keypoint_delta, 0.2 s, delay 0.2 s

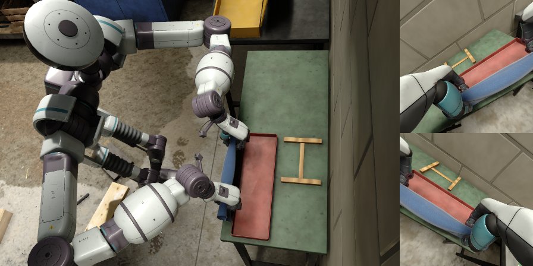R -174 1249 438, -23 97 5, 95 24 -18, 12, tips 19 42 153, 27 74 155, 6 74 154. L -133 1250 674, -23 97 4, -96 -24 17, 11, tips 22 -42 153, 33 -73 155, 6 -74 155. Base. Camera 2190, -18 85 50, 98 21 0

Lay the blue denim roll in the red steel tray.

R485526504518504494497498498t506536485i502475490m501487494 L485525503518504496497498500t504465485i497523490m500513495 B500500500
